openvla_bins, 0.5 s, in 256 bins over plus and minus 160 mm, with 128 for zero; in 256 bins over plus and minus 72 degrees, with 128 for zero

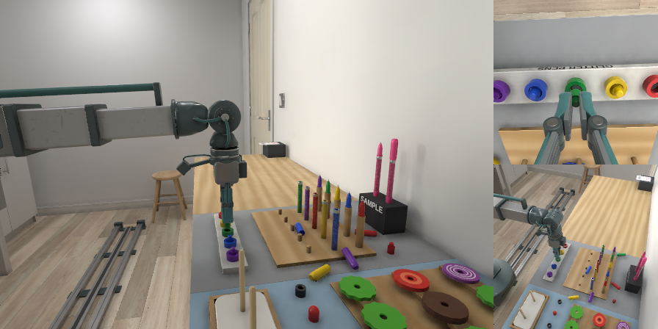R -46 118 644, 2 98 22, -18 -21 96, 7. Base. Camera 1141, -2 -97 -22

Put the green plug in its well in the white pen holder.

128 139 130 128 128 128 0 128 128 128
